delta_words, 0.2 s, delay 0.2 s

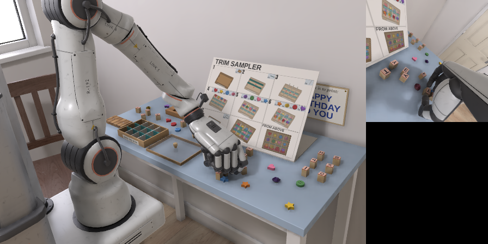R 78 614 891, 2 100 -3, 79 -3 -61, 15, tips 24 41 154, 25 93 156, 9 62 105, -14 57 94, -30 55 85. Base. Camera 623, -4 43 90, 100 8 0

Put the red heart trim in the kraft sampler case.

R right 0 close 8t500505500i500493500m500500499r500500500l500500500 B500500500
